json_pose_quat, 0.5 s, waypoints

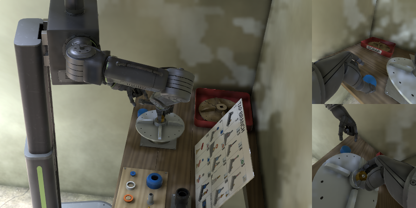R 380 12 103, 0 0 -100, 36 93 0, 22, tips 13 22 104, 20 57 106, 5 57 105, -8 34 52, -18 33 48. L 314 176 74, 47 -57 -67, -77 -63 -1, 43, tips 13 -1 105, 13 -77 106, 5 -36 62, -9 -34 55, -18 -33 50. Base. Camera 93 -1470 1279, 14 79 -59, 99 -13 6
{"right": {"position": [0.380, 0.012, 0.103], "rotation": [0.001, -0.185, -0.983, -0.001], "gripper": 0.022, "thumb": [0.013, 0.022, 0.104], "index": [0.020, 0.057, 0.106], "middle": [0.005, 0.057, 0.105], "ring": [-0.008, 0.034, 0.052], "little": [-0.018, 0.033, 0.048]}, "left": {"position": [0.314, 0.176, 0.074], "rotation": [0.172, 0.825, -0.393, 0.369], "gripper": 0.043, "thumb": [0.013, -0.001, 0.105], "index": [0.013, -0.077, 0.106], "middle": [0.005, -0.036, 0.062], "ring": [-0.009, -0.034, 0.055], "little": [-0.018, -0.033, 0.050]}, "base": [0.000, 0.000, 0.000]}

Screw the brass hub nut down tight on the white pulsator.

{"right": {"position": [0.380, 0.012, 0.102], "rotation": [0.002, -0.134, -0.991, -0.001], "gripper": 0.007, "thumb": [0.015, 0.042, 0.098], "index": [0.018, 0.045, 0.103], "middle": [0.004, 0.047, 0.102], "ring": [-0.008, 0.034, 0.049], "little": [-0.018, 0.034, 0.044]}, "left": {"position": [0.313, 0.176, 0.074], "rotation": [0.172, 0.826, -0.394, 0.365], "ring": [-0.009, -0.034, 0.054]}, "base": [0.000, 0.000, -0.001]}
